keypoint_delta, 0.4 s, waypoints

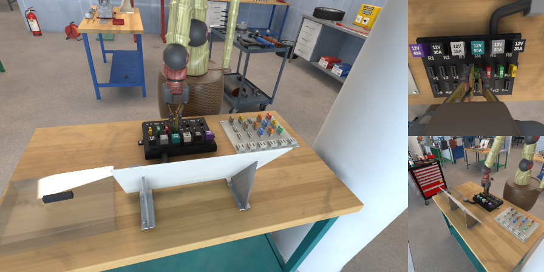R -71 533 734, -1 100 -1, -96 -1 -26, 8. Camera 606, 5 61 79, 100 -9 0

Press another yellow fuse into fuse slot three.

R500500500511500502488499496
